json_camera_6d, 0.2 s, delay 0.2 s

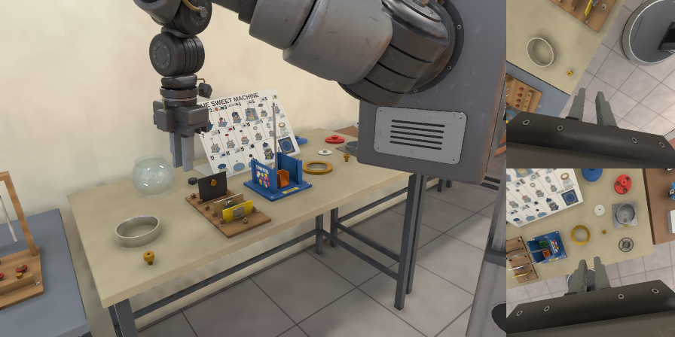R 304 -345 1102, -3 84 54, 86 -26 45, 14. L -141 -11 681, -4 92 40, 77 28 -57, 20. Base. Camera 497, -7 -92 -37
{"right": {"position": [0.304, -0.345, 1.102], "rotation": [-0.516, -0.476, 0.712, 0.856, -0.255, 0.449], "gripper": 0.014}, "left": {"position": [-0.141, -0.011, 0.681], "rotation": [0.636, -0.286, 0.717, 0.771, 0.281, -0.571], "gripper": 0.020}, "base": [0.000, 0.000, 0.000]}

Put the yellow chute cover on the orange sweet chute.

{"right": {"position": [0.305, -0.345, 1.101], "rotation": [-0.516, -0.477, 0.712, 0.856, -0.255, 0.450], "gripper": 0.014}, "left": {"position": [-0.141, -0.011, 0.681], "rotation": [0.636, -0.286, 0.717, 0.771, 0.281, -0.571], "gripper": 0.020}, "base": [0.000, 0.000, -0.209]}
